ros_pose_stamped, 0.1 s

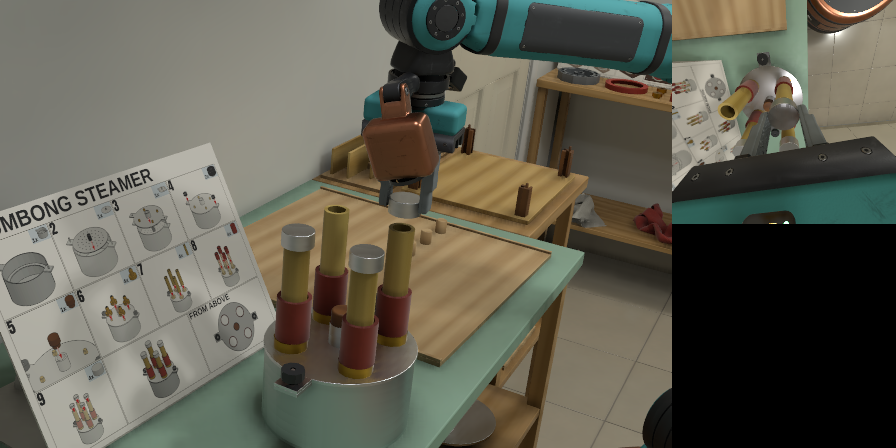R 411 492 1116, 0 0 -100, -99 -14 0, 38. Camera -23 1442 1514, 45 -81 -39, -86 -51 7
pose: {position: {x: 0.4109, y: 0.4921, z: 1.1159}, orientation: {x: 0.756, y: -0.654, z: 0.002, w: 0.001}}
gripper: {position: 0.0385}

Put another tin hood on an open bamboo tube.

pose: {position: {x: 0.4106, y: 0.4922, z: 1.1133}, orientation: {x: 0.756, y: -0.654, z: 0.002, w: 0.001}}
gripper: {position: 0.0000}
